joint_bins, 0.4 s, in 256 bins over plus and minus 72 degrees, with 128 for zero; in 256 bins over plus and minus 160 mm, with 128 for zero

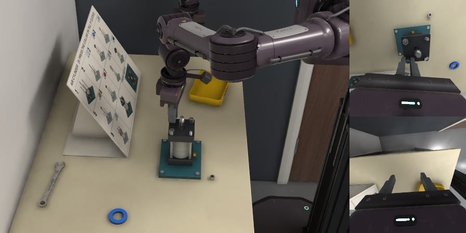R joints 98 62 -124 104 -63 -2 -140, 435 -327 946, 0 0 -100, -100 0 0, 69. L joints 96 33 -110 101 -72 1 146, 464 133 996, 0 0 -100, 19 98 0, 12. Torso joints 848. Base. Camera 424 1305 1995, 2 -76 -65, -100 -4 2

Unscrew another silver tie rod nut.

128 128 128 128 128 128 128 161 130 128 126 129 129 129 119 63 127 128 128 128
